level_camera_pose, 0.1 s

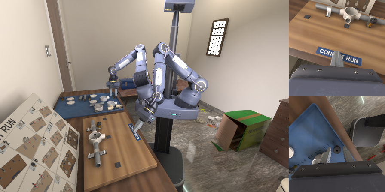R -268 438 1128, 0 100 0, 99 0 -10, 38. L -34 442 609, -56 73 -39, -58 -1 82, 0. Base. Camera 478, 1 36 93, 100 -4 0
R433610532500600500599500490038 L491611402444573461442499582000 B500500500

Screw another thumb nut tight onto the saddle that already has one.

R433610532500600500599500490003 L493615403448577463442500581000
